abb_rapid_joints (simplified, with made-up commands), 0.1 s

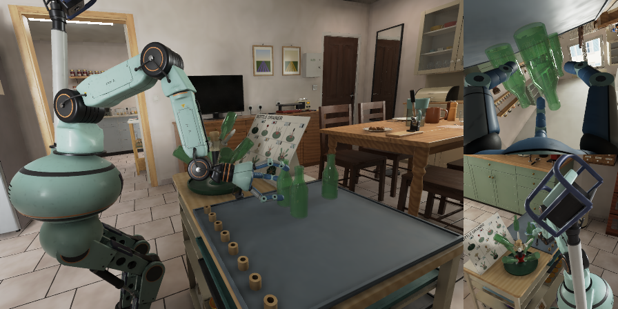R joints 56 61 100 -18 -67 -29, 394 -570 90, 74 -63 -22, 55 39 74, 85, tips 0 -51 147, 44 25 147, -44 26 147. Torso joints 232. Base. Camera -122 -1000 344, 59 77 -23, 78 -62 -6
MoveAbsJ [56.2,60.8,100.2,-18.1,-66.6,-28.5], v10, fine, tool0;
g_MoveTo 85.4;
Set_thumb [0.0,-50.7,146.9];
Set_index [44.1,25.2,146.6];
Set_middle [-43.7,25.5,146.7];
Set_torso [231.5];
Set_base [0.0,0.0,0.0];

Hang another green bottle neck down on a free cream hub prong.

MoveAbsJ [56.0,61.2,98.7,-17.9,-65.4,-28.3], v60, fine, tool0;
g_MoveTo 85.7;
Set_thumb [0.0,-51.0,146.6];
Set_index [44.2,25.4,146.5];
Set_middle [-44.0,25.7,146.7];
Set_base [-0.1,-0.2,0.0];
